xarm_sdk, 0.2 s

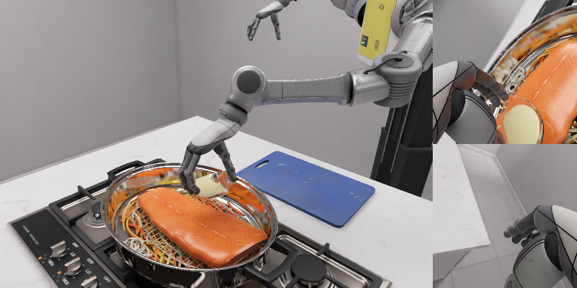R 499 -201 374, 0 0 -100, 100 0 0, 104, tips 9 -10 133, 25 112 135, 7 113 135, -11 113 131. L 745 637 174, -8 17 -98, -92 -40 0, 89, tips 9 9 133, 25 -96 135, 7 -96 136, -11 -90 131. Camera 745 1274 578, -2 -90 -44, -100 2 1
right.set_servo_cartesian([498.9, -201.0, 374.1, -179.9, 0.1, 90.0])
right.set_gripper_position(850)
right.move_thumb(8.8, -10.0, 133.1)
right.move_index(24.9, 112.2, 134.9)
right.move_middle(6.5, 112.7, 135.3)
right.move_ring(-11.4, 113.1, 131.3)
left.set_servo_cartesian([745.4, 636.7, 174.0, 179.7, 10.8, -66.6])
left.set_gripper_position(733)
left.move_thumb(8.8, 9.4, 133.2)
left.move_index(24.6, -96.3, 135.4)
left.move_middle(6.9, -96.3, 135.8)
left.move_ring(-11.4, -90.1, 131.0)

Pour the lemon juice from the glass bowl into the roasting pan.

right.set_servo_cartesian([498.9, -201.1, 374.1, -179.9, 0.0, 90.0])
left.set_servo_cartesian([745.3, 636.7, 174.4, 179.7, 10.9, -66.6])
left.set_gripper_position(606)
left.move_thumb(8.8, -5.2, 136.1)
left.move_index(23.9, -86.0, 135.9)
left.move_middle(7.2, -92.3, 135.6)
left.move_ring(-10.5, -89.0, 131.6)
